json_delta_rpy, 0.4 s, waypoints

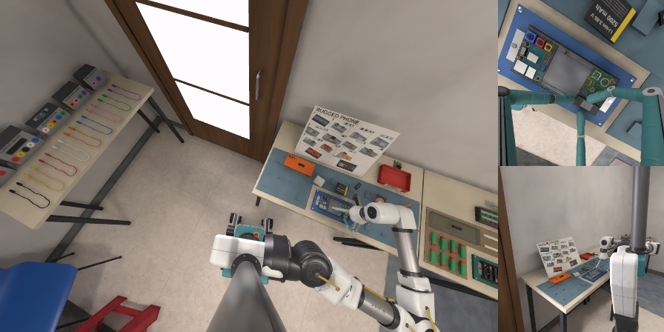R 266 -482 3, 4 2 -100, -25 -97 -3, 24, tips 0 -18 167, 16 9 167, -16 9 168. Base. Camera 115 -2 952, 36 6 -93, 15 -99 -1

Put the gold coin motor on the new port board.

{"arm": {"position": {"x": 0.6, "y": -0.1, "z": 10.0}, "thumb": {"thumb_x": 0.0, "thumb_y": -0.2, "thumb_z": 0.0}, "index": {"index_x": 0.4, "index_y": 0.3, "index_z": 0.2}, "middle": {"middle_x": -0.4, "middle_y": 0.3, "middle_z": 0.2}}, "base": {"forward": 0.0, "left": -0.1, "turn_left": 0.0}}
